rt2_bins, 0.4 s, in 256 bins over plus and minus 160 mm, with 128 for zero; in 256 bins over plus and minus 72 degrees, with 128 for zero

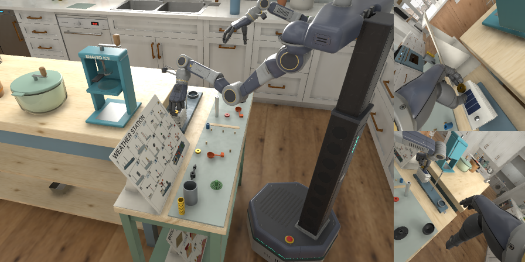R 584 -116 1118, 10 14 -98, 57 80 17, 96, tips 15 -12 123, 21 106 124, 4 106 125, -13 107 122, -28 104 102. L 553 380 918, 0 0 -100, 40 -92 0, 30, tips 15 -24 124, 23 -69 126, 6 -69 125, -10 -40 66, -21 -39 59. Base. Camera -356 1167 1705, 56 -57 -61, -73 -69 -2

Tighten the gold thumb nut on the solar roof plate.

0 128 128 128 128 128 128 0 128 128 128 128 128 128 128 128 128 128 128 128 128 128 128 129 129 127 128 128 128 174 128 128 128 128 128 128 128 128 128 128 128 128 128 128 128 128 128 128
